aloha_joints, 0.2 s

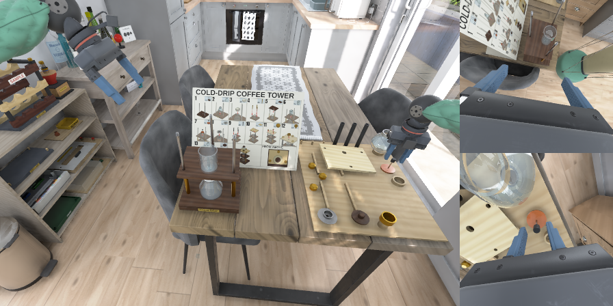R joints 85 77 -99 90 88 -76 42, 714 -685 72, 0 0 -100, -47 -88 0, 40. L joints 90 55 -75 105 118 -83 -49, 737 203 379, -10 -52 -85, -98 19 1, 110. Torso joints 641. Base. Camera 146 -11 648, 75 -7 -66, -9 -100 0
[1.564, 0.954, -1.310, 1.830, 2.055, -1.448, -0.852, 1.00, 1.482, 1.342, -1.731, 1.577, 1.543, -1.319, 0.732, 0.36, 0.641, 0.000, 0.000, 0.000]

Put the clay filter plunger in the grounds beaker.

[1.564, 0.955, -1.310, 1.831, 2.055, -1.447, -0.852, 1.00, 1.474, 1.341, -1.732, 1.576, 1.541, -1.309, 0.732, 0.36, 0.641, 0.000, 0.000, 0.000]
